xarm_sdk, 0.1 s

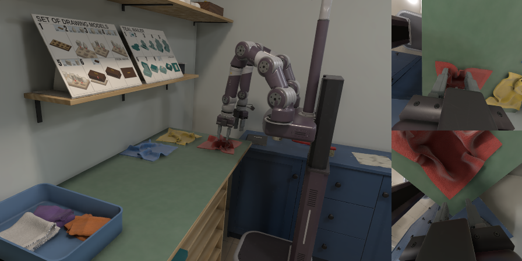R 345 -200 958, 3 0 -100, 85 -52 3, 42. L 369 50 966, 9 -4 -99, 99 7 9, 42. Base. Camera -75 1515 1463, 37 -88 -29, -91 -40 5
right.set_servo_cartesian([345.2, -199.9, 958.4, 178.2, -0.8, 58.7])
right.set_gripper_position(381)
left.set_servo_cartesian([369.0, 50.1, 966.4, 174.8, 2.5, 93.7])
left.set_gripper_position(377)
base.move(0.0, 0.0, 0.0)

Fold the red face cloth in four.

right.set_servo_cartesian([339.7, -196.3, 950.6, 178.2, -0.9, 67.1])
left.set_servo_cartesian([353.9, 39.8, 958.0, 175.8, 2.2, 94.2])
base.move(0.0, 0.1, 0.0)
